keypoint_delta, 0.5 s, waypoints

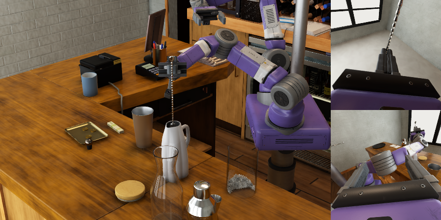R 178 575 2110, 18 7 -98, -98 -2 -18, 94. L 7 587 1575, -2 -34 -94, 100 0 -2, 3. Camera 983, -1 42 91, 100 2 0

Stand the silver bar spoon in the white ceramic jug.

R500500500 L500601501495514496504514495
